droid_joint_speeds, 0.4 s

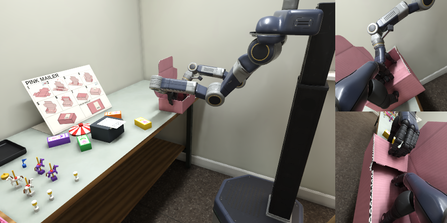R joints 4 38 -13 58 43 -74 -63, 584 -70 793, 4 4 -100, 41 91 6, 96, tips 13 -17 119, 21 105 125, 3 103 125, -13 105 122, -28 104 103. L joints -10 44 30 54 35 -101 -93, 555 73 849, 3 -33 -95, -6 94 -33, 34, tips 16 -26 123, 21 -74 125, 4 -75 124, -12 -75 122, -27 -77 109. Torso joints 573. Base. Camera -23 1152 1324, 45 -79 -41, -87 -49 -2

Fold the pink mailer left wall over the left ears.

[0.00, 0.00, 0.00, 0.01, 0.00, 0.00, 0.01, 0.06, 0.000, 0.000, 0.000, 0.000, 0.000, 0.000, 0.001, 0.002, 0.001, 0.000, 0.000, 0.000, 0.000, 0.000, 0.000, -0.09, 0.06, -0.29, 0.03, -0.43, 0.13, 0.23, 0.57, 0.000, 0.023, 0.006, 0.000, -0.003, 0.004, 0.000, 0.001, 0.003, 0.000, -0.001, 0.000, -0.002, -0.001, 0.000, 0.000, 0.000, 0.000, -0.003]
